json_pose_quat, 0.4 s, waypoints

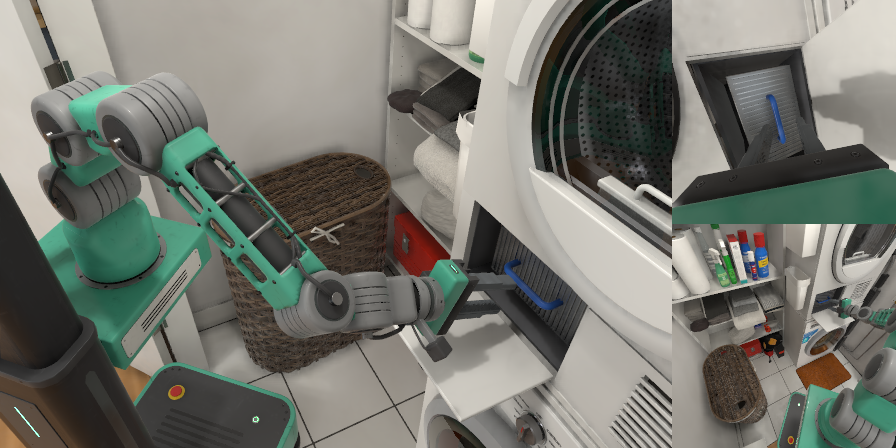R 155 -662 984, 64 -67 -39, -27 28 -92, 42. Camera -444 -620 1618, 70 27 -66, 34 -94 -2
{"arm": {"position": [0.155, -0.662, 0.984], "rotation": [0.207, -0.311, 0.773, -0.514], "gripper": 0.042}}

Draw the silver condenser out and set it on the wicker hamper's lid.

{"arm": {"position": [0.165, -0.671, 0.985], "rotation": [0.210, -0.316, 0.766, -0.518], "gripper": 0.039}}
